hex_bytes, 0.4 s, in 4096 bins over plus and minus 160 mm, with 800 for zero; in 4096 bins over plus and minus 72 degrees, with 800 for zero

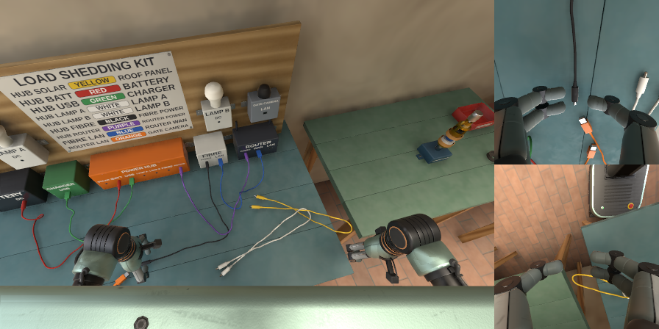R 342 738 143, 0 100 0, -100 0 0, 36, tips 0 -27 130, 12 26 131, -12 26 131. L -307 783 136, 0 100 0, 28 0 -96, 28, tips 0 23 130, 12 -22 130, -12 -22 131. Base. Head 0 58. Camera 817, 0 85 52, 100 0 0

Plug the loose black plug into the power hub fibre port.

800800800800800800B6D8008008008008008008008008007F47E696B8098047CFD8C8007DB7E880083C7F28008417F2800800800800800
